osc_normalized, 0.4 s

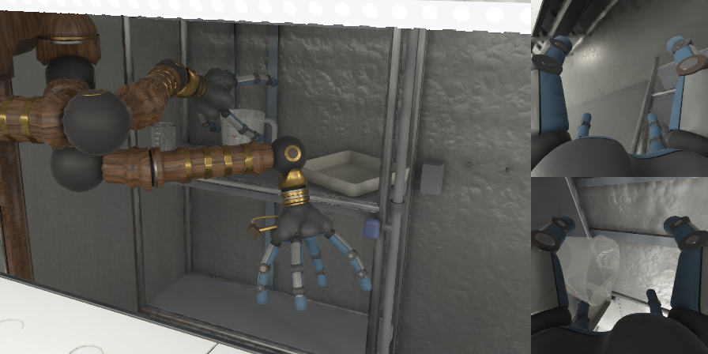R 464 480 1607, 21 90 -38, 75 10 66, 190, tips 0 -105 179, 105 0 179, 0 105 179, -105 0 179. L 818 112 1322, 32 -21 -92, -94 -22 -27, 195, tips 0 110 179, 110 0 179, 0 -110 179, -110 0 179. Camera 1194 -909 1916, -41 86 -31, 90 43 2

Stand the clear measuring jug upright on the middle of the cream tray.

[0.006, 0.026, -0.016, 0.000, 0.000, 0.000, -0.94, 0.000, 0.000, 0.000, 0.000, 0.000, 0.000, 0.000, 0.000, 0.000, 0.000, 0.000, 0.000, 0.001, -0.003, -0.001, 0.000, 0.000, 0.000, -1.00, 0.000, 0.000, 0.000, 0.000, 0.000, 0.000, 0.000, 0.000, 0.000, 0.000, 0.000, 0.000]
